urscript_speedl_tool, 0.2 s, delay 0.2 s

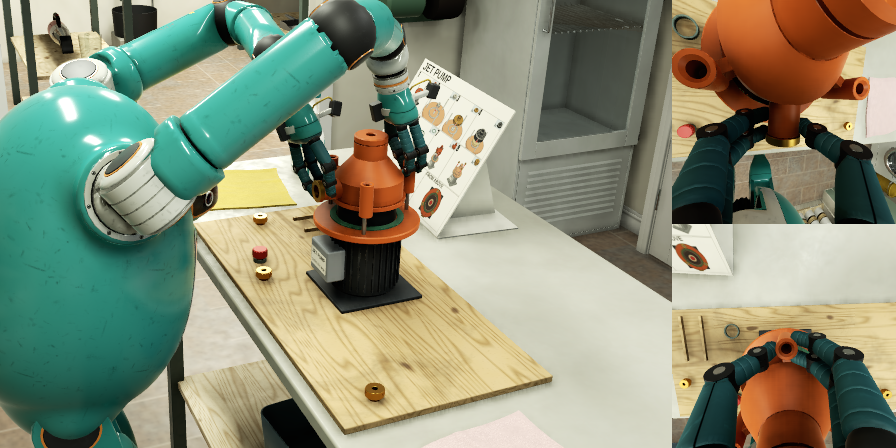R 146 574 1516, 24 97 10, 43 -1 -90, 11, tips 0 -14 145, 12 15 147, -12 13 146. L 2 596 1447, 38 91 -15, 41 -31 -86, 26, tips 0 21 145, 12 -21 146, -12 -23 146. Base. Camera 813, 2 42 91, 100 -4 0

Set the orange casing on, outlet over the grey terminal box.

speedl(in_tool([-0.014, -0.001, 0.047, 0.00, 0.00, 0.00]), a=5) # right
rq_move(255) # right
set_thumb([0.000, 0.000, 0.000]) # right
set_index([0.000, 0.000, 0.000]) # right
set_middle([0.000, 0.000, 0.000]) # right
speedl(in_tool([-0.013, -0.015, 0.048, 0.00, 0.00, 0.00]), a=5) # left
rq_move(232) # left
set_thumb([0.000, 0.000, 0.000]) # left
set_index([0.000, 0.000, 0.000]) # left
set_middle([0.000, 0.000, 0.000]) # left
set_base([0.000, 0.000, 0.00])
